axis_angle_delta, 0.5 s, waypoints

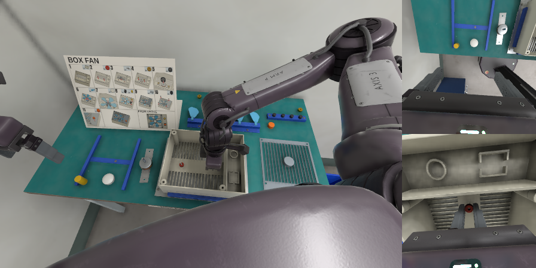R 340 -140 56, 0 0 -100, -91 41 0, 16. L 400 287 298, 0 -1 -100, -42 -91 0, 110. Base. Camera 121 -21 651, 51 -17 -85, -32 -95 0

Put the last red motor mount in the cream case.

right position: -0.1 -0.2 -0.5; rotation: 0.35 -0.92 -0.20 0.1; gripper: 0.7
base: 0.0 0.0 0.0
